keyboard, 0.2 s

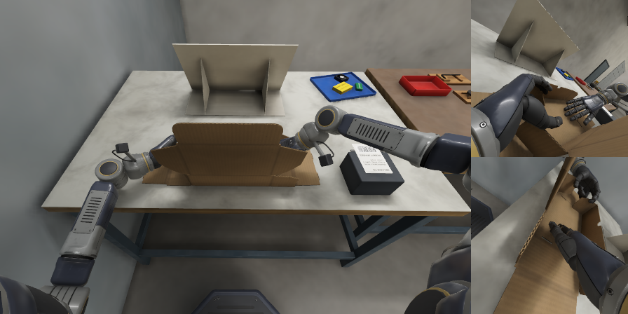R 142 552 403, 4 100 1, -100 4 5, 30, tips 56 104 74, 27 144 97, 4 153 102, -18 145 98, -40 123 85. L -118 470 420, 98 21 -5, -8 12 -99, 63, tips 17 -8 125, 24 -87 125, 8 -86 125, -10 -41 62, -22 -40 56. Base. Head 0 50. Camera 1326, 0 76 64, 100 0 0

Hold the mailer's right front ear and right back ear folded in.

R> x15 L> d3 f1 w1 x47 thumb 1 -25 -4 index -1 18 -3 middle 0 17 -3
